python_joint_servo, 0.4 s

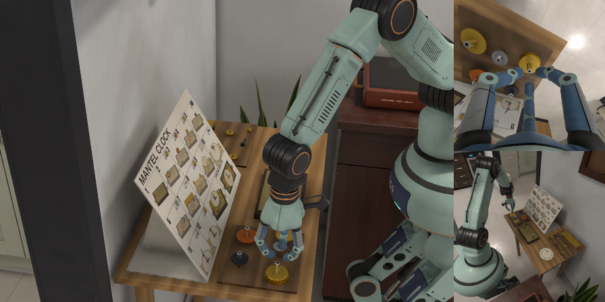R joints -34 35 97 -7 42 -31, 418 298 885, 0 0 -100, 34 94 0, 24, tips 0 -20 147, 17 10 147, -17 10 147. Torso joints 270. Base. Camera 597 1303 1816, -5 -83 -55, -100 6 0
arm.servo_j([-0.598, 0.610, 1.688, -0.120, 0.725, -0.540])
arm.gripper.move(0.024)
arm.move_thumb(0.000, -0.020, 0.147)
arm.move_index(0.017, 0.010, 0.147)
arm.move_middle(-0.017, 0.010, 0.147)
torso.move(0.270)
base.move(0.000, 0.000, 0.000)

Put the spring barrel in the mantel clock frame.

arm.servo_j([-0.590, 0.672, 1.674, -0.125, 0.677, -0.540])
arm.gripper.move(0.017)
arm.move_thumb(0.000, -0.015, 0.147)
arm.move_index(0.012, 0.007, 0.147)
arm.move_middle(-0.012, 0.007, 0.147)
